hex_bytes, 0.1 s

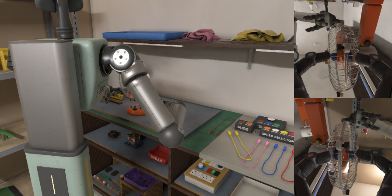R -26 439 1317, -62 0 79, -79 4 -62, 40, tips 0 -29 129, 23 103 129, 0 28 130, -23 103 129. L -194 440 1464, 87 -1 -50, 50 -4 87, 40, tips 0 30 129, 23 -103 129, 0 -28 130, -23 -101 131. Base. Camera 1369, -1 31 95, 100 2 0

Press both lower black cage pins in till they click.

80080285880D800802AE88008008008008008008008008008008008007FF80385580F7FF7FEAE2800800800800800800800800800800800800800800800
